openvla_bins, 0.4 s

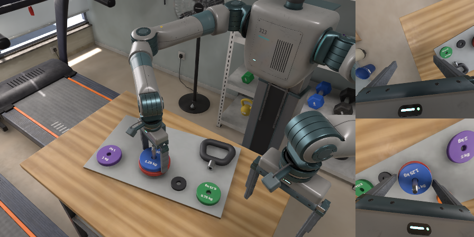R -88 148 992, -1 74 67, -58 -55 60, 125. L 228 222 621, -1 74 67, -70 -49 52, 128. Base. Camera 1698, 1 -74 -67

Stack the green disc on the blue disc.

127 114 116 128 128 128 249 128 128 128 128 128 128 255 128 128 128
